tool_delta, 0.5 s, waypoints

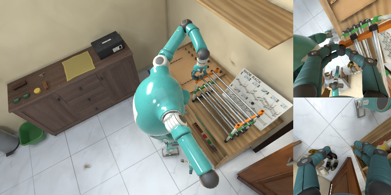R 145 1479 269, -1 100 2, 20 -2 98, 59, tips 0 -39 145, 12 37 146, -12 37 146. L 238 1047 812, -4 100 0, 100 4 -6, 14, tips 0 15 145, 12 -15 146, -12 -16 146. Base. Camera 2115, -12 84 53, 99 14 0

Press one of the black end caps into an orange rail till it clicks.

R500500500500500500501t500500500i500500500m500500500 L500500510500500500486t500476488i500520491m500521491 B500500500
